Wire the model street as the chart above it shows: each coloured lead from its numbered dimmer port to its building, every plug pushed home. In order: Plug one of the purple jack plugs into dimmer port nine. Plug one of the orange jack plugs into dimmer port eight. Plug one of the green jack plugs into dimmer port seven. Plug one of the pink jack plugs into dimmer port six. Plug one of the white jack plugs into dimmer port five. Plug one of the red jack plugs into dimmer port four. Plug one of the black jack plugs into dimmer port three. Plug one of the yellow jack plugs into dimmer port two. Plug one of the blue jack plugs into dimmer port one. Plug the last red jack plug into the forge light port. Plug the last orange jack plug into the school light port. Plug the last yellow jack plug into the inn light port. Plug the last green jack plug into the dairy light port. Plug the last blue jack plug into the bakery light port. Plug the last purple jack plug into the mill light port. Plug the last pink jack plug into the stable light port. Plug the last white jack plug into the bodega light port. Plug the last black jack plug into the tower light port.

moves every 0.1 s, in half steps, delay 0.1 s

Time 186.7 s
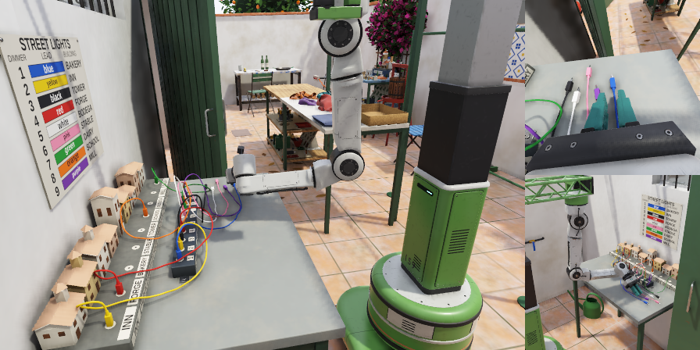C522 R471634553477557579596500528021e566595491

R490506536
R487512545
R489516542
R489520534
R492520528
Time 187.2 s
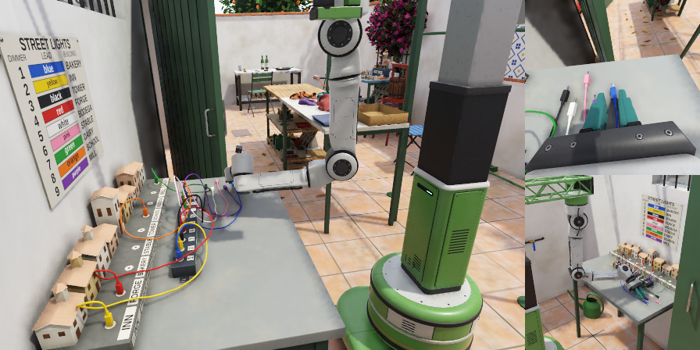C522 R468637562477557579596500528024e560595493

R495520519
R498518512
R499512506
hold
hold
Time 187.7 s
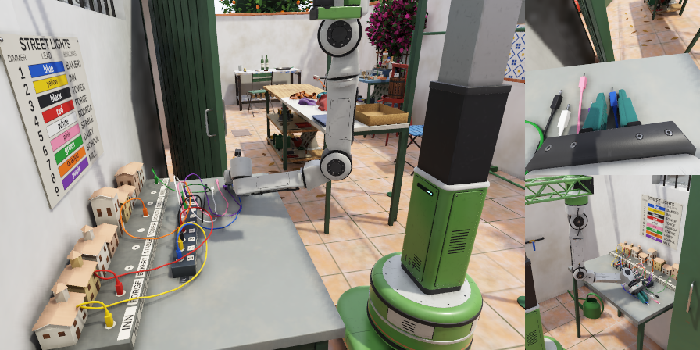C522 R467642566477557579596500528024e558595494

hold
R500500498500500500476
hold
R500500500
hold
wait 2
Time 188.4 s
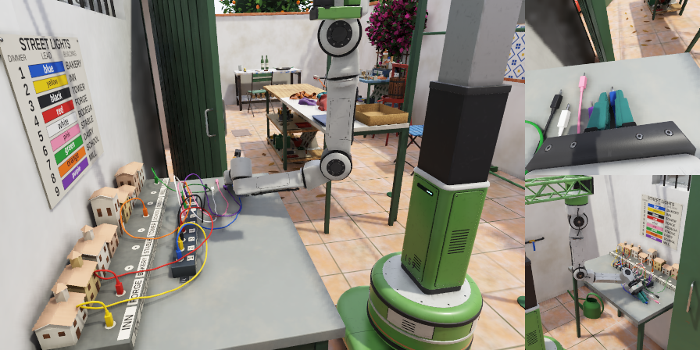C522 R467642566477557579596500528011e558595494

hold
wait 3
R519474493498500502500
R540450485497500505500
R558438472491502509500
R568438459488502514500e582488471
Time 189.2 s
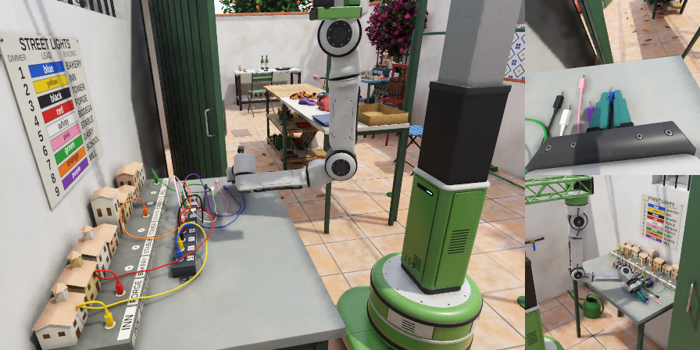C522 R473635564476558577596503528011e568594491

R572442446486502514500
R569446436484502515500
R562448429482500515500
R554448420482502517500
R539450413480502517500
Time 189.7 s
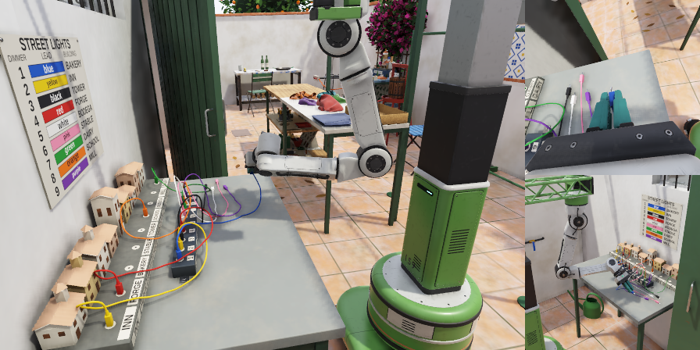C522 R491620548467565568595520526011e591588484

R521450405480502515500e549474476
R502452400478502516500
R488456399476502516500
R474460399474502516500
R463464398474502514500
